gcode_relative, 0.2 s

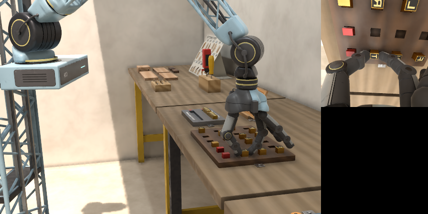R 760 -261 24, -1 0 -100, 96 28 -1, 17, tips 0 -22 176, 30 122 158, 0 18 178, -30 123 158. Camera 630 -1322 402, -10 97 -23, 99 9 -3

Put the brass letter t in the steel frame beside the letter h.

G91 G1 X-0.5 Y1.2 Z12.6 A0.0 B0.0 C0.0 S0.7
M100 (thumb) 0.0 2.0 -1.2
M100 (index) 0.0 -4.5 2.8
M100 (middle) 0.0 -3.0 -2.3
M100 (ring) 0.0 -4.5 2.9
